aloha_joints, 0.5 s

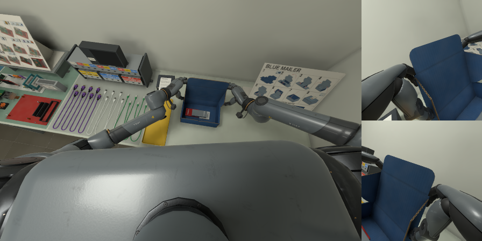R joints -6 80 -35 120 133 15 -49, 474 -268 978, 39 39 -84, 89 10 46, 68, tips 17 4 124, 27 89 125, 6 89 125, -16 89 121. L joints 15 32 -57 97 -10 -14 63, 519 -52 977, 22 -52 -83, -77 42 -47, 68, tips 17 -4 123, 27 -90 124, 6 -89 125, -16 -88 121. Torso joints 841. Base. Head -3 69. Camera 107 -3 1569, 36 -2 -93, -5 -100 0
[0.262, 0.552, -0.993, 1.686, -0.182, -0.241, 1.092, 0.71, 0.017, -0.004, 0.123, 0.027, -0.090, 0.124, 0.006, -0.089, 0.125, -0.016, -0.088, 0.121, -0.099, 1.392, -0.612, 2.092, 2.314, 0.259, -0.847, 0.71, 0.017, 0.004, 0.124, 0.027, 0.089, 0.125, 0.006, 0.089, 0.125, -0.016, 0.089, 0.121, 0.841, 0.000, 0.000, 0.000, -0.051, 1.199]

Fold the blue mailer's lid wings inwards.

[0.557, 0.726, -1.298, 1.655, 0.006, -0.040, 1.080, 0.70, 0.018, -0.005, 0.124, 0.027, -0.089, 0.125, 0.006, -0.089, 0.125, -0.016, -0.088, 0.121, -0.238, 1.227, -0.404, 2.033, 2.005, -0.155, -0.822, 0.69, 0.018, 0.005, 0.124, 0.028, 0.089, 0.125, 0.006, 0.089, 0.125, -0.016, 0.089, 0.121, 0.840, 0.000, 0.000, 0.000, -0.052, 1.199]
